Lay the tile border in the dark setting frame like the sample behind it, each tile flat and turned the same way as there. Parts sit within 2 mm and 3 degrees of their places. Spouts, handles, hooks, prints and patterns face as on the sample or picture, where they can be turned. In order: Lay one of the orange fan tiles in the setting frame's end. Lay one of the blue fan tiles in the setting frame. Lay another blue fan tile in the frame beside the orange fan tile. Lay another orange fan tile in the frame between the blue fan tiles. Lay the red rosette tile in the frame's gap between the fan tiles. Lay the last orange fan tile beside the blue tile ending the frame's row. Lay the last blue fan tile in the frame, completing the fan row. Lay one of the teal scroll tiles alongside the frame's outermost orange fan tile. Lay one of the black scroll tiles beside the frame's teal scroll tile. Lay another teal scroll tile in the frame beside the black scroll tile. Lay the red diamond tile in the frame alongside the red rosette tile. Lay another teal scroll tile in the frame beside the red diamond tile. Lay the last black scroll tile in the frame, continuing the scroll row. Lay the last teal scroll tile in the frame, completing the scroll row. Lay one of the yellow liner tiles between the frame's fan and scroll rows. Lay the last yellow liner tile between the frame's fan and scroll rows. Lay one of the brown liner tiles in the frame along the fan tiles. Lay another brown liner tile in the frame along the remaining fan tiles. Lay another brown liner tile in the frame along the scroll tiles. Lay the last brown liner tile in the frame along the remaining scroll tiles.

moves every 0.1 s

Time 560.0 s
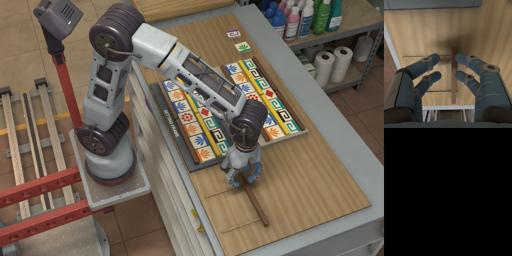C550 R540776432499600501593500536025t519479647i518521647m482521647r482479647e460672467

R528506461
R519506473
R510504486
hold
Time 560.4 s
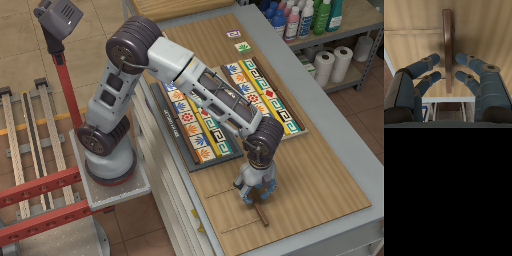C550 R546778422499600501593500536025t519479647i518521647m482521647r482479647e470676460

hold
R500500500
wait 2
R500504500
R500509500
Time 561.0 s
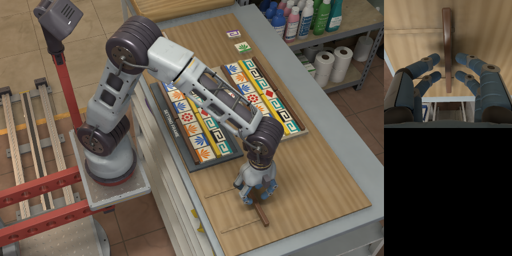C550 R547778422500600501593500536025t519479647i518521647m482521647r482479647e470676460

R500511500
R500510501t500502500i500497500m500498500r500502500
R500508500t500505500i500494500m500495500r500505500
R500505500
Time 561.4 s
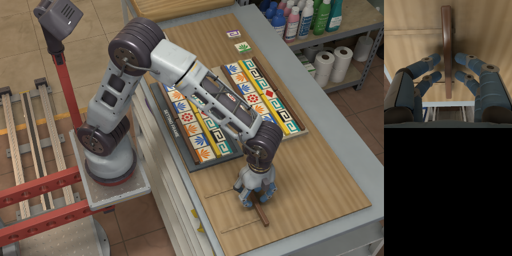C550 R547782422500600501593500536021t519481647i518519647m482520647r482480647e471677459

R500502500t500505500i500494500m500495500r500505500
Rt500505500i500494500m500495500r500505500
Rt500505500i500494500m500495500r500505500
Rt499500500i500498499m500495500r500505500
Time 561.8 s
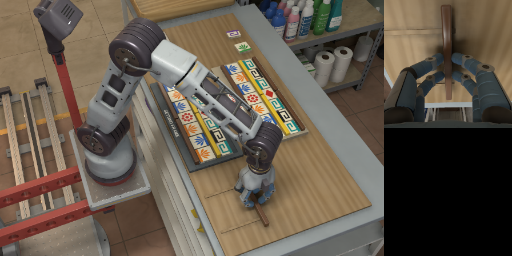C550 R547783422500600501593500536011t519486647i518514648m482514647r482486647e472677459

Rt500501499i500497498m500498499r500501499
Rt500505497i500491496m500494497r500506497
R500500500t500509496i500487495m500489495r500511495
R500496500t500511496i500485494m500487494r500514494
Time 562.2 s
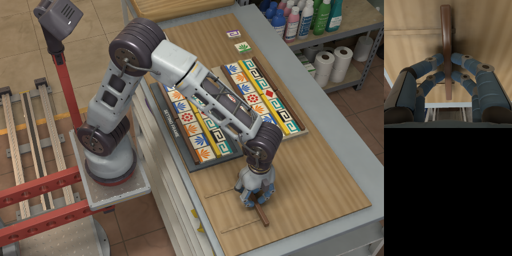C550 R547783422500600501593500536009t518487646i518512647m482513646r482487646e472677459

R500491500r500513495
R499482503
R498475509m500488495
R494477522
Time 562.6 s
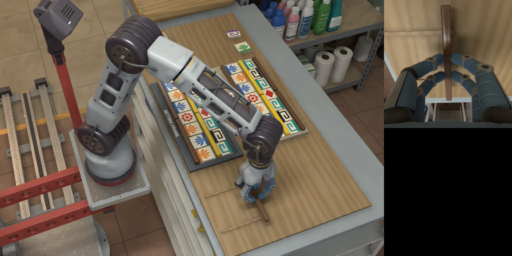C550 R546776424500600501593500536009t518487646i518512647m482512646r482487646e469676461

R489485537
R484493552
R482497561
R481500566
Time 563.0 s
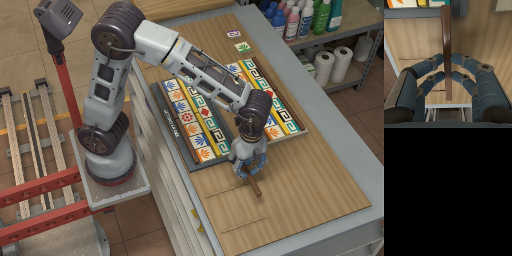C550 R541773443500600500593500536009t518487646i518512647m482512646r482487646e459672469

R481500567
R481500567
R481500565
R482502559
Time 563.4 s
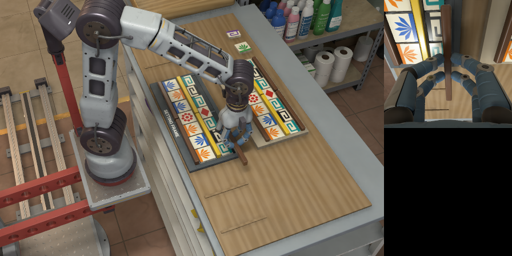C550 R533773470500600499593500536009t518487646i518512647m482512646r482487646e448670476

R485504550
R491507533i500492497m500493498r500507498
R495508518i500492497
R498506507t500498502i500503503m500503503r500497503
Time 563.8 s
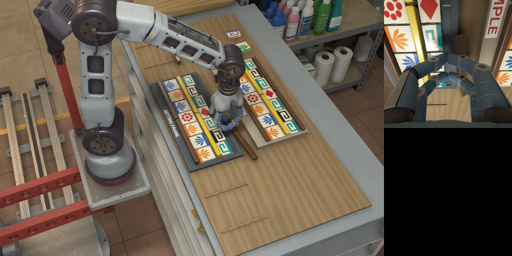C550 R529775484500600500593500536000t518493644i518505644m482506644r482494644e445669478

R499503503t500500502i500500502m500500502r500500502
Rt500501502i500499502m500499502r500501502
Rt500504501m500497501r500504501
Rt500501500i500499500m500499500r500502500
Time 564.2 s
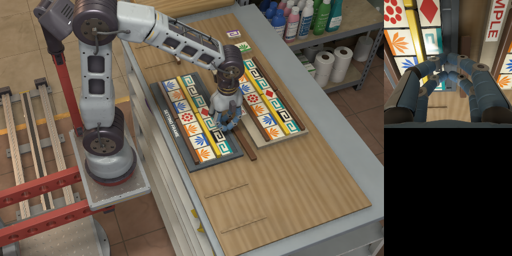C550 R529776485500600500593500536000t518492647i518506647m482507647r482493647e446669478

Rt500506498i500492497m500493497r500508497
R501500499t500503498i500494497m500495497r500505497
R503500497t500496499i500504499m500503499r500496499
R508499490t500487500i500514500m500513500r500486500
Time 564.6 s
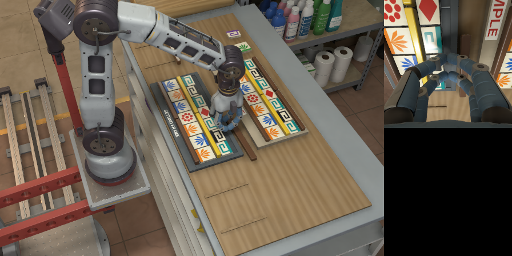C550 R529776484500600500593500536000t518491647i518506646m482508646r482492646e446669478

R516499480500499500500t500485500i500517500m500516500r500484500
R525499469
R533500460500499500500i500508500
R536502456500499500500r500497500
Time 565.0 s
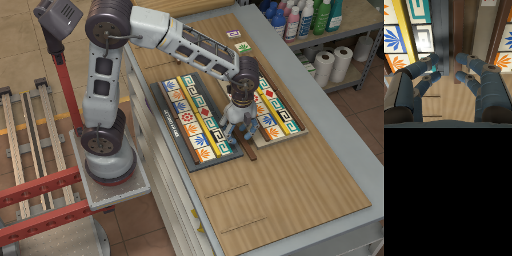C550 R540775471499600501593500537028t518477647i518522647m482522646r482478647e454671476

R535505457499498500500
R529508464
R522511473
R513510484
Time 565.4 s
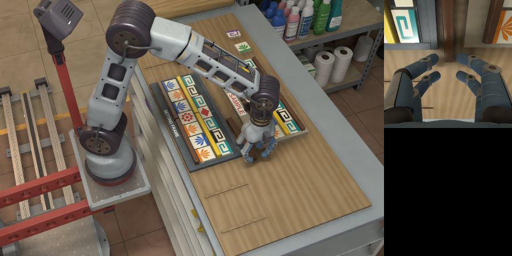C550 R551779457499600500592501539029t518477647i518523647m482523646r482477647e467674472

R506507493
R501503499
hold
hold
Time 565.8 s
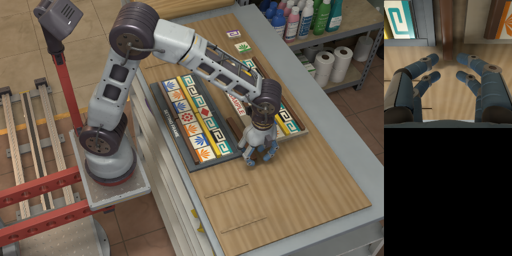C550 R552780457499600500592500539029t518477647i518523647m482523646r482477647e469675471

R500500500
hold
R500502500
R500507500
R500510500
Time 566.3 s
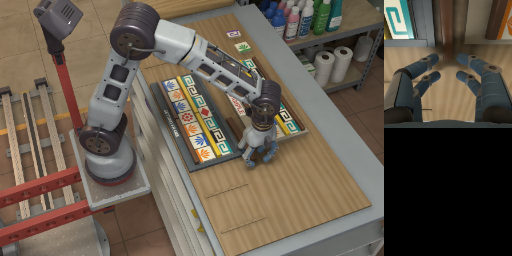C550 R552782456499600500592501539029t518477647i518523647m482523646r482477647e470675471

R501511500
R500509500t500504500i500497500m500497500r500504500
R500507500t500506500i500495500m500496500r500505500
Rm500496500r500505500
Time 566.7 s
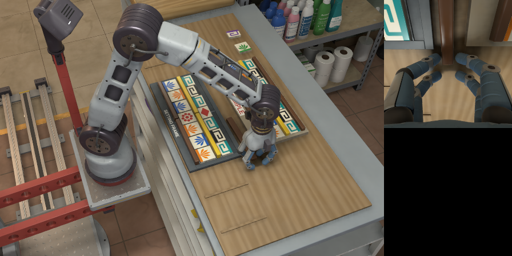C550 R552785456499600500592501539022t518481647i518520647m482520646r482481647e471675471

Rt500505500i500495500m500496500r500505500
R500500500i500495500m500496500r500504500
Rt500501500i500499500m500498500r500501500
R500500499t500504498i500495498m500496499r500505498
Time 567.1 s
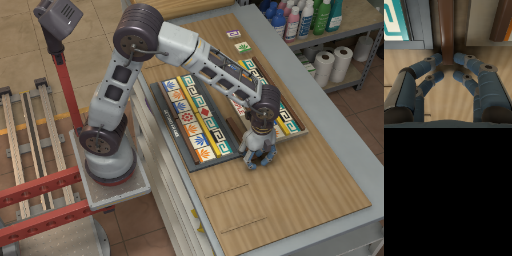C550 R552785456499600500592500539018t518483647i518517647m482517646r482484647e472675471

R501500497t500508497i500490496m500492497r500509496
R504500492t500510496i500487495m500489496r500512495
R507500485m500491496
R509500478t500510497i500486495m500494498r500506498
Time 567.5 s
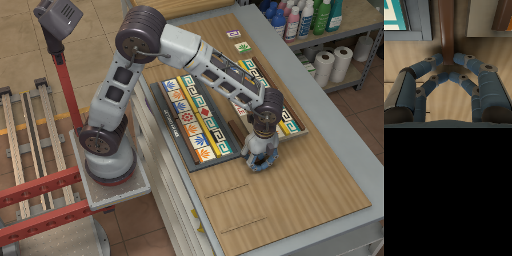C550 R553785452499600500592501538015t518485646i518517646m482508643r482494642e473676469

R511500473
R513500471t500509497
R513500470t500508497i500488496m500498500r500501500
R512500471t500506498i500490497m500501501r500499501
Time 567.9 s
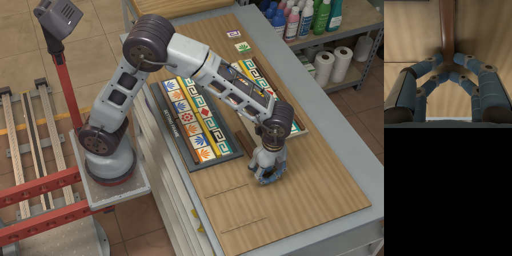C550 R558785440499600500592501538015t518485647i518517646m482508644r482494643e478679465

R511500474t500505498i500492498m500503501r500497502
R508500481t500503498i500494498m500504501r500496501
R505501489t500503499i500495499m500505502r500495502
R502500495t500502499i500497499m500501500r500499500
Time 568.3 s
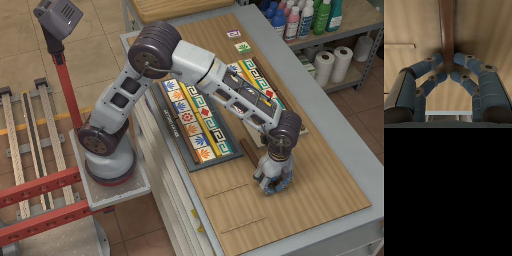C550 R561785434499600500592500539016t518485647i518517647m482512645r482490645e482681461

Rt500501500i500500501m500498499r500502499
Rt500501500i500501500
R500501500t500499500m500499499r500501499
Ri500501499
Rt500498499m500502500r500498500
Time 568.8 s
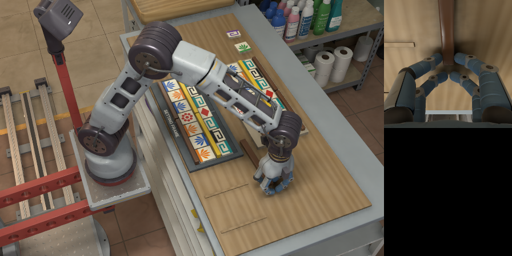C550 R561785433500600500592500539019t518483647i518519647m482510644r482492643e482681461

Rt500495500i500505500m500506501r500494501
Rt500493500i500507500m500510502r500488502
Rt500495500i500505500m500510502r500488502
Ri500502500r500491502
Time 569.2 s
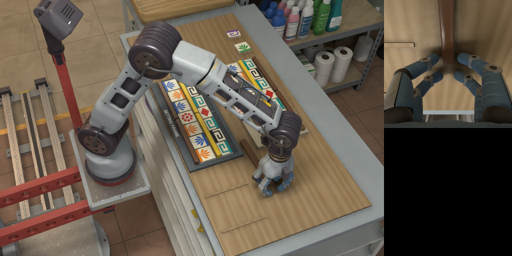C550 R561786433499600500592500539031t518477647i518524647m482519646r482481645e482681461

Ri500499500m500504501r500495501
Rm500503501r500497501
R500499501
R499499504
R496498511
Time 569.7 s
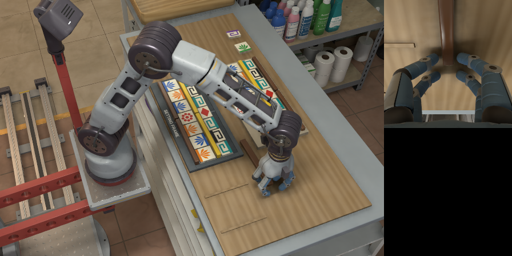C550 R561785434499600500592500538030t518477646i518523647m482523647r482478646e482681461

R491498520
R487498529
R485499535
R485500536
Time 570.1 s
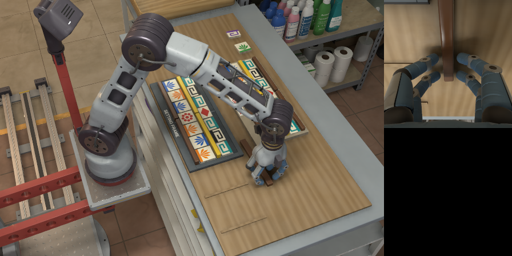C550 R557785445500600500592500538030t518477646i518523647m482523647r482477646e477678466

R486501533
R489501525
R493502515
R497501507
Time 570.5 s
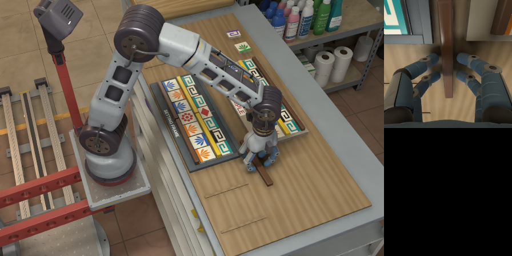C550 R552785455500600500592500539030t518477646i518523647m482523647r482477646e472676470

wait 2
R500500500
hold
Rt500503500i500496500m500496500r500503500
R500501500500499500500t500505500i500495500m500495500r500505500
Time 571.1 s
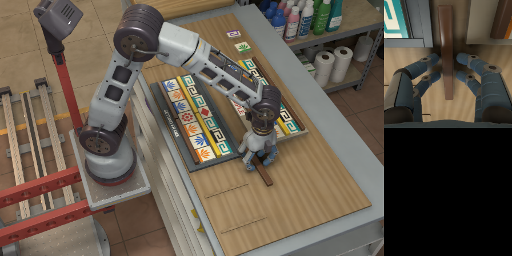C550 R552785456499600500592500539027t518478646i518522647m482522647r482478646e472676470

Ri500495500m500495500
R500501499500499500500t500505500i500495500m500495500r500505500
Rt500505500i500495500m500495500r500505500
R500500500i500495500m500495500r500505500
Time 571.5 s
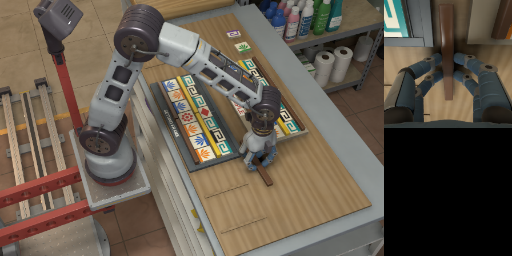C550 R552785456500600500592500540017t518484647i518517647m482517647r482483647e472676470

Rt500501499i500498499m500497499r500502499
R500499500t500504498i500493497m500492497r500507497
R500497500t500508497i500488495m500488495r500512495
R500491500500500501500t500509497i500487495m500487495r500514495
R500485501500500502500m500487495r500513495
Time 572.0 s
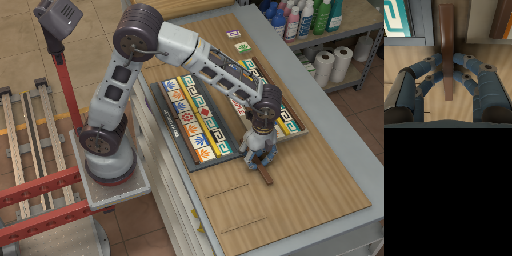C550 R552783456499600500592501540015t518484646i518516646m482516647r482484646e472675470

R497484505498500505500
R493487511496501509500
R487493517494502513500
R483498522494503514500
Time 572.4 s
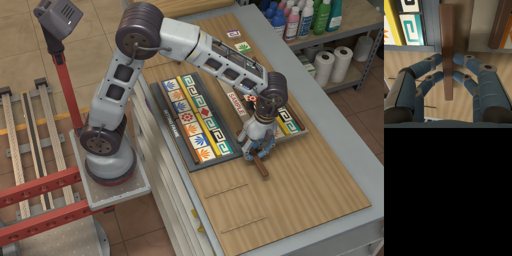C550 R548779460485599494591516537015t518484646i518516646m482516647r482484646e472676473

R484502521494502511500
R489502514496501507500
R494502507498501504500
hold
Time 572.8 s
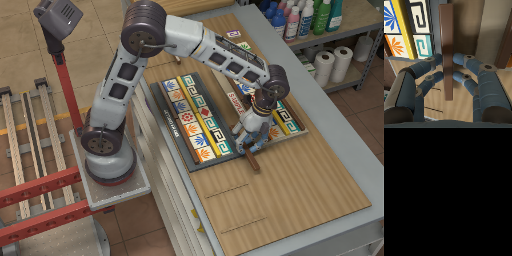C550 R544780465476596490590526535015t518484646i518516646m482516647r482484646e475676475

hold
hold
hold
R500502500501500500500
R501504500
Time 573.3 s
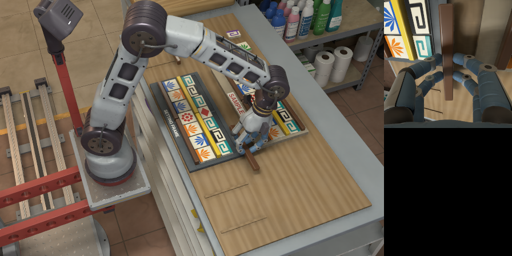C550 R544780466476597491590526535015t518484646i518516646m482516647r482484646e475677475

R501505499501500500500
R500505499
R500505500
R500504500t500506498i500491497m500490497r500509497
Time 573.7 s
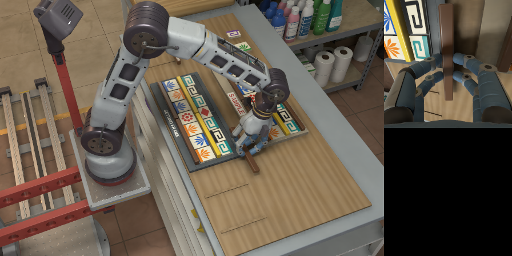C550 R544782465476597491590526535015t518484646i518516646m482516647r482484646e476677475

R500502500t500502499i500497499m500497499r500503499
Rt500499500i500501500m500501500r500499500
hold
Rt500499500i500501500m500501500r500499500
Rt500499500r500499500
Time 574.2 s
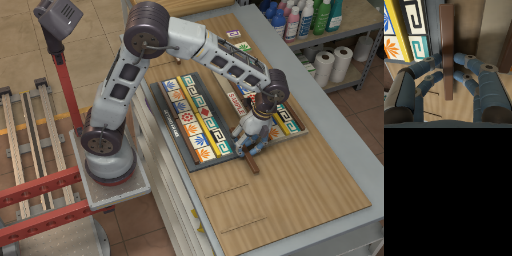C550 R544783465476597491590526535019t518483647i518518647m482518647r482483647e476677475

R500500500t500497500i500503500m500503500r500497500
Rt500494500i500505500m500506500r500495500
Rt500495500i500505500r500495500
hold
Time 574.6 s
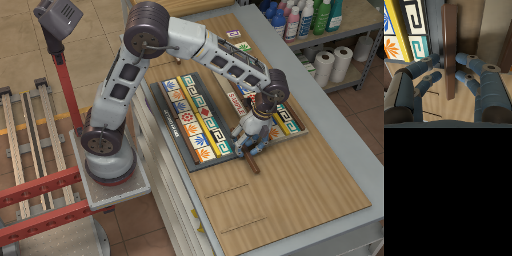C550 R544783465476597491590526535028t518478647i518522647m482522647r482479647e476677475

Rr500498500
hold
hold
hold
